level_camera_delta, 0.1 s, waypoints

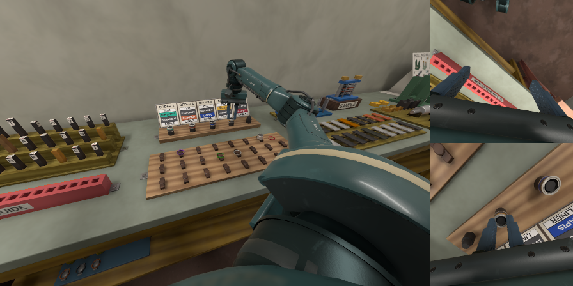R 81 288 639, -1 100 2, -99 -2 14, 20. L -426 127 37, 0 100 1, -67 0 -74, 110. Base. Head -48 35. Camera 334, 0 57 82, 100 0 0

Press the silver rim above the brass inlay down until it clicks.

R501526501498501499499 L500500505499500500500 B500501500 E503500
